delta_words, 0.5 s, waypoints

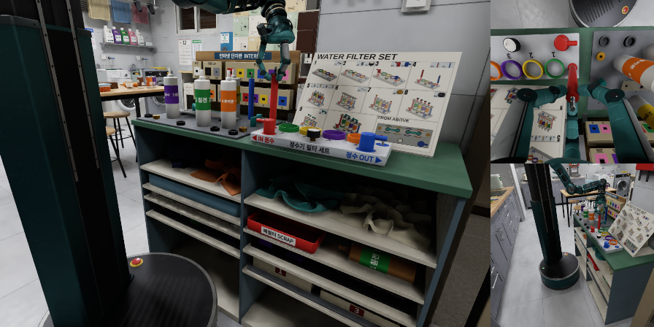R 93 34 858, 1 100 0, -43 0 90, 20, tips 0 -19 150, 16 9 151, -15 9 151. Base. Camera 983, 1 35 94, 100 -2 0

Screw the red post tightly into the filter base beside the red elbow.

R left 1 ccw 65 close 18t500509497i487492493m514492492
